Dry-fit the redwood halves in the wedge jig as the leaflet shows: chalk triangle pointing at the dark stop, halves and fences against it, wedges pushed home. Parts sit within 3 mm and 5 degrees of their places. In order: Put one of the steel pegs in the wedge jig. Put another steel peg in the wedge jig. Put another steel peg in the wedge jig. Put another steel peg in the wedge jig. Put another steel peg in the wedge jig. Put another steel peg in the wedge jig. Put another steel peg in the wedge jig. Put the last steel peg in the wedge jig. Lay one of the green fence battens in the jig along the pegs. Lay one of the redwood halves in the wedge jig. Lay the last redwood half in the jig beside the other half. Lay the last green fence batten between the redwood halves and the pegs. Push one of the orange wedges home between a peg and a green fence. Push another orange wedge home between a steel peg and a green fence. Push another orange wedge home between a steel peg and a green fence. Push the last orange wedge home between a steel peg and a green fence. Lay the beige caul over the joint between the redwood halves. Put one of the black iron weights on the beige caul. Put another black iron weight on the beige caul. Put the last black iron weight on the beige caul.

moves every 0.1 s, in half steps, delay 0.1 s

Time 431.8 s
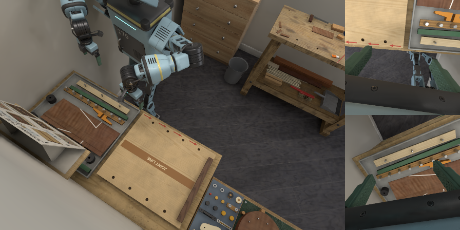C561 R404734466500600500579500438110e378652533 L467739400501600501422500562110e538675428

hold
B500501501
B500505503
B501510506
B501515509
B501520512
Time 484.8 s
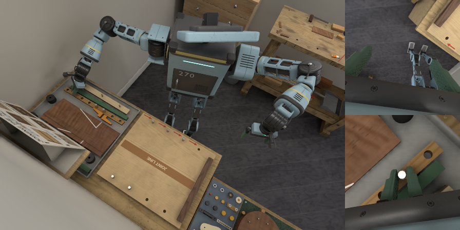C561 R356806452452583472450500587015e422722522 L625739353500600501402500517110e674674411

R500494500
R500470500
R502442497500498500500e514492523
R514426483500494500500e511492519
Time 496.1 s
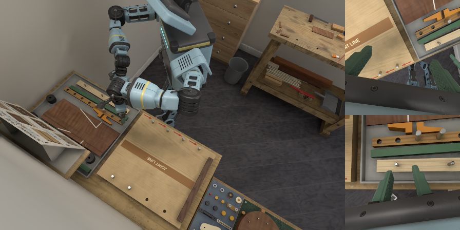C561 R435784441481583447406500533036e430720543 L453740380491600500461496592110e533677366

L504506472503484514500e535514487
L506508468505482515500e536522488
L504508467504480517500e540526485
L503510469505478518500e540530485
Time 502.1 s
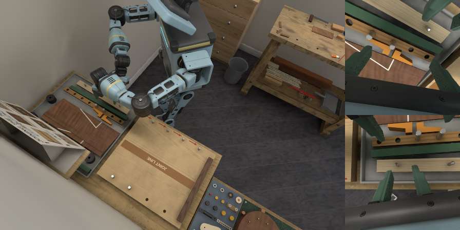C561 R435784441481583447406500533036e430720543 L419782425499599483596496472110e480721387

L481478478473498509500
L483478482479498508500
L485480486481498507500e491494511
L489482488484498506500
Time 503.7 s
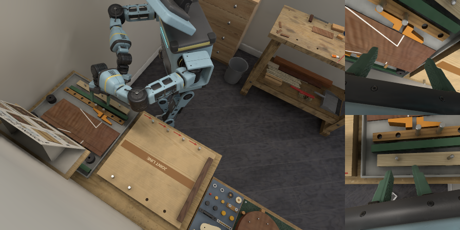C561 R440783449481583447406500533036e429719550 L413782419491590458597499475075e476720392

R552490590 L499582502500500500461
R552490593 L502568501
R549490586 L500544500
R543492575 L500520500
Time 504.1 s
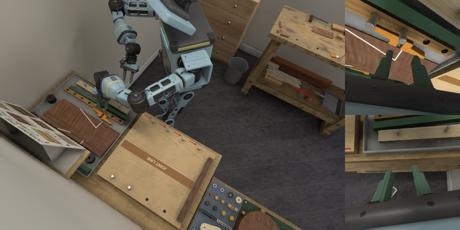C561 R451781469481582447406500533036e429718566 L413797419491590458597499475036e476728393

R530496553 L500504500
R514500523
hold
R500500500
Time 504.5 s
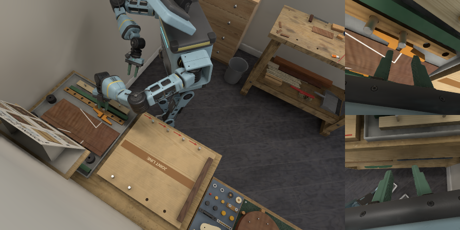C561 R455780476481583447406500534036e429718571 L414797419491590458597499475036e476728394

hold
R500500500 L499508502
L496528507502502501500
L495542508
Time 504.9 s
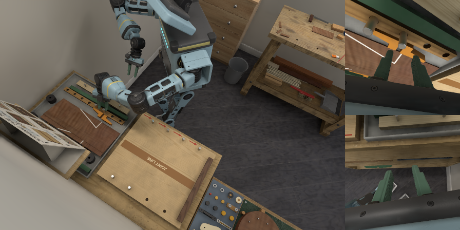C561 R455780476481583447406500533036e429718571 L413800419490591459597499475036e476730394

L496542507
L498532503502500501464
L499516502
hold
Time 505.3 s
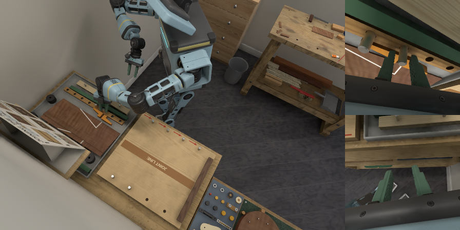C561 R455780476481583447406500533036e429718571 L413807420490591460597500475015e475734396

hold
hold
hold
L500488500
L501460498
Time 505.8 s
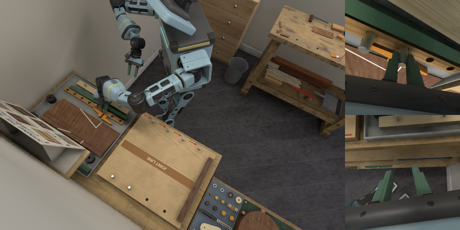C561 R455780476481583447406500533036e429718571 L413806420490591460597500474015e475733396

L505434492
L515420476498498499500
L531432448498494499500
L548462417500490500500
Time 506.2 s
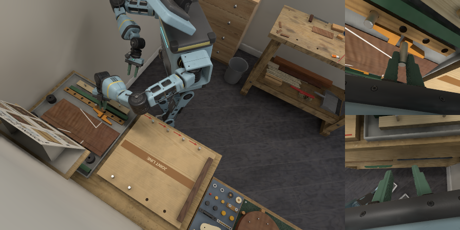C561 R455780476481583447406500533036e429718571 L416791415490591459597500476015e479725388

L562490395500488500500e569482421
L566498388500488500500
L565498390500486500500
L566500393501486498500
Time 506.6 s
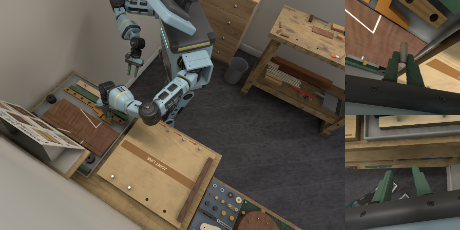C561 R455780475481583447406500533036e429718571 L430789391494591458599500486015e496723372

L564498392499488497500
L565498390498488499500
L565500390500488500500e585488459
L565500390500486500500e583488467
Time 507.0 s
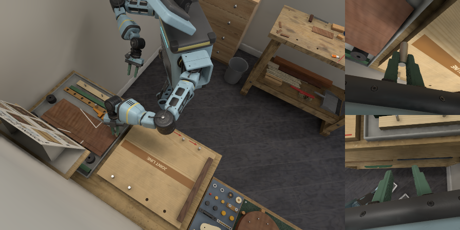C561 R455780476481583447406500533036e429718571 L445789366499591458600499495015e515721361

L564502392500486500500e578492474
L564504392498488499500
L565504390498488499500
L564502392500488500500
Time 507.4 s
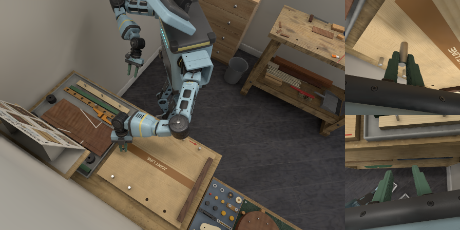C561 R455780476481583447406500533036e429718571 L459790342503591458600499505015e531720356

L566504393500488500500
L566506393498486499500
L564506392498486499500
L564506392500488500500
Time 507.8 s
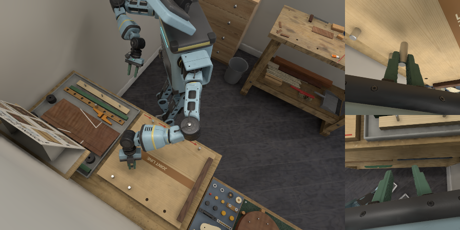C561 R455780476481583447406500533036e429718571 L473791318508591458599498515015e542720355

L564506392499488502500
L564506392499488502500
L557514406500490500500
L541524431500492500500e486502500
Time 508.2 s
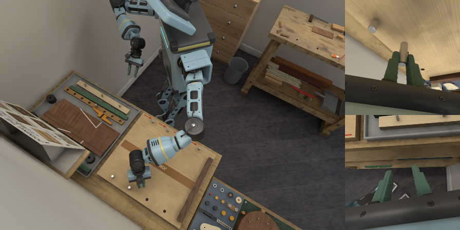C561 R455780476481583447406500533036e429718571 L488793295511591460597499524015e545721355

L523524460498494499500
L508510484
L501504498
hold
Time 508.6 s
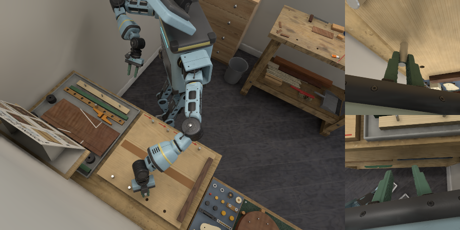C561 R455780476481583447406500533036e429718571 L491797290512590459596499526015e543721355

hold
L505510484
L509518470
L509522475
L503518488499500502500
